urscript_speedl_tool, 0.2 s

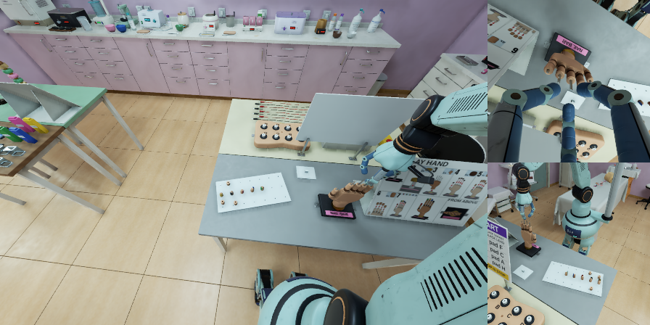R 437 478 292, 1 100 -1, -99 1 16, 27, tips 0 -21 146, 18 10 146, -19 11 147. Base. Camera 763, 0 81 59, 100 0 0

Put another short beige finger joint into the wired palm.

speedl(in_tool([0.028, 0.223, 0.001, -0.02, 0.00, 0.25]), a=5)
rq_move(207)
set_thumb([0.000, 0.000, 0.000])
set_index([0.000, 0.000, 0.000])
set_middle([0.000, 0.000, 0.000])
set_base([0.000, 0.000, 0.00])
